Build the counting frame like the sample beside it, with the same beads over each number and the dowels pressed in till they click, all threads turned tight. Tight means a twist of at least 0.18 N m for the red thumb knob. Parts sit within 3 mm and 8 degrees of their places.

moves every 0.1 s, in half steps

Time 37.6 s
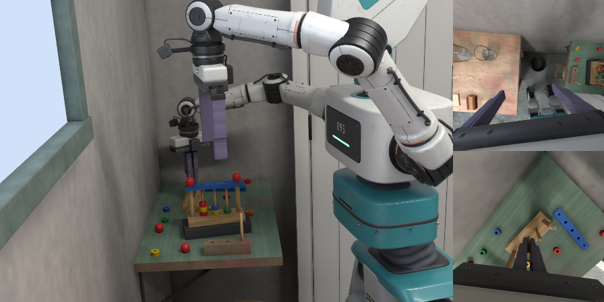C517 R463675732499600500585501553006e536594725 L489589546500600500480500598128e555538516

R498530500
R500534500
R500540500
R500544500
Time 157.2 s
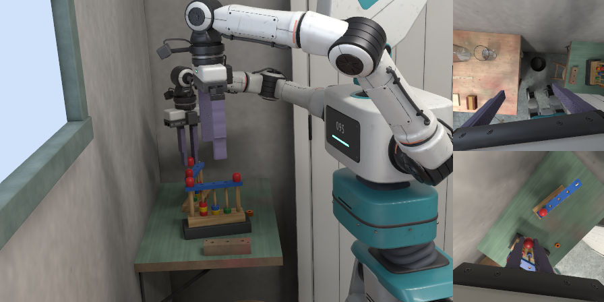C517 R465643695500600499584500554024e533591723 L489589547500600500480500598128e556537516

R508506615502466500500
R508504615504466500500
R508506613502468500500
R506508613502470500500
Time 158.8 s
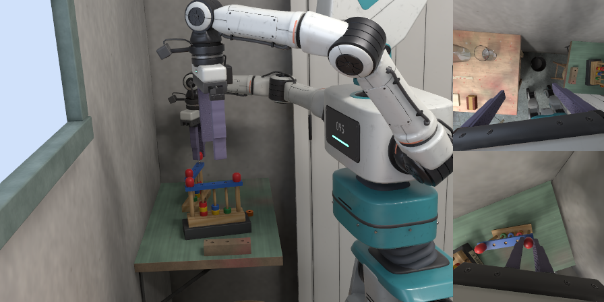C517 R469656748500600500550500587024e541594727 L489589547500600500480500598128e556538516

R500512502
R500510502
R500508500502500500500
R500508500
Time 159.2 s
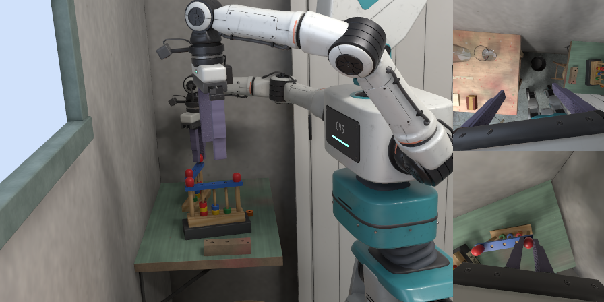C517 R469658749500600501550499587024e541595727 L489589547500600500480500598128e556538516

R500508500
R500506500
R500504500
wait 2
R500504500500530500500
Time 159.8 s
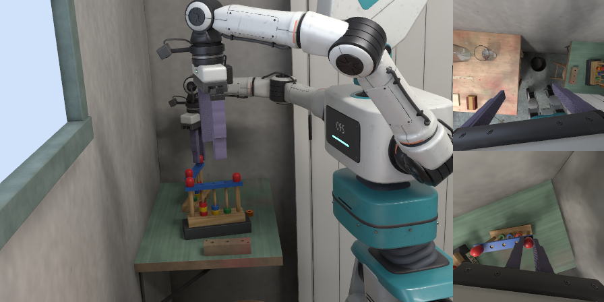C517 R469658749500600501550500587024e541595727 L489589547500600500480500598128e556538516

R500504500500564500500
R500504500500588500500
R500504500500602500500
R500504500500610500500
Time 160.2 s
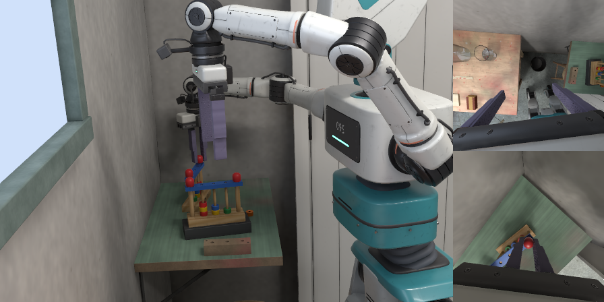C517 R469658749500600501591500542024e541595727 L489589547500600500480500598128e556538516

R500504500500612500500
R502504500500610500500
R502504500500610500500
R502504500500612500500e498494498
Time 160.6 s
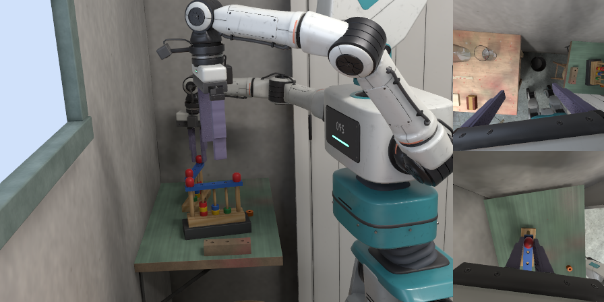C517 R469658749500600501592500460024e540596727 L489589547500600500480500598128e556538516

R500504500500612500500
R502504500500612500500
R502504500500610500500
R502504500500610500500
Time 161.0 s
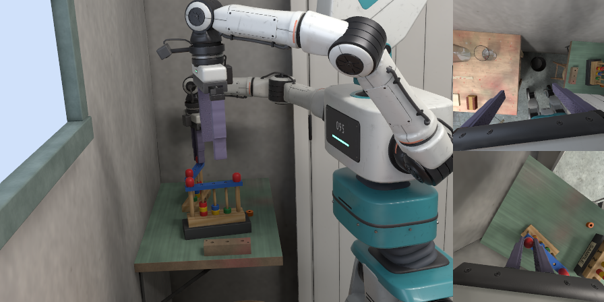C517 R469658749500600500540500408024e540595727 L489589547500600500480500598128e556537516

R500504500500610500500
R500504500500610500500
R500504498500612500500
R500504498500612500500
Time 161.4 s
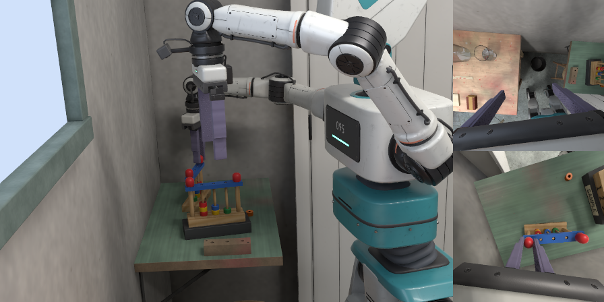C517 R469659749500600500449500414024e540596727 L489589547500600500480500598128e556537516

R500504498500610500500
R500504500500610500500e500496500
R500504500500610500500
R500504498500610500500
